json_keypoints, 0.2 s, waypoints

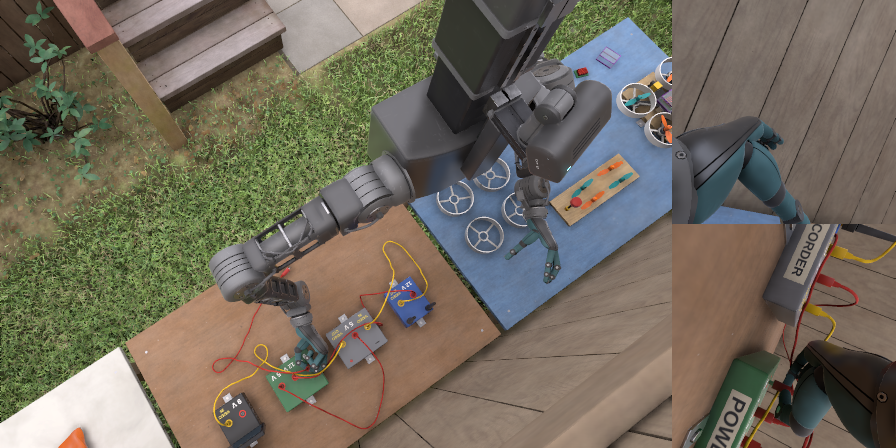R 285 -571 66, 61 -75 -26, 77 64 -3, 0, tips 17 39 105, 18 58 108, 6 45 63, -10 43 55. L 351 97 191, 44 -80 -40, -89 -32 -34, 96, tips 15 12 123, 21 -106 124, 4 -106 125, -13 -107 122. Base. Camera 333 -471 1530, -25 13 -96, 50 87 -2
{"right": {"points": [212.2, -481.1, 97.8, 277.8, -577.0, 66.5, 293.1, -564.3, 65.9], "thumb": [17.2, 38.6, 105.5], "index": [18.3, 58.3, 107.5], "middle": [6.4, 44.7, 62.7], "ring": [-10.4, 43.1, 55.1]}, "left": {"points": [298.2, 193.8, 239.0, 299.8, 78.8, 171.5, 402.5, 115.5, 211.1], "thumb": [15.1, 12.0, 123.1], "index": [21.1, -105.7, 124.2], "middle": [4.0, -106.2, 125.3], "ring": [-12.5, -106.9, 121.5]}, "base": [0.0, 0.0, 0.000]}

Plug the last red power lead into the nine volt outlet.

{"right": {"points": [208.0, -478.6, 90.1, 273.0, -574.9, 58.5, 289.1, -561.5, 57.8], "thumb": [22.4, 65.0, 85.4], "index": [24.8, 33.1, 87.5]}, "left": {"points": [298.5, 194.3, 239.1, 299.6, 79.3, 171.8, 402.6, 116.2, 210.3]}, "base": [0.1, 0.0, 0.000]}
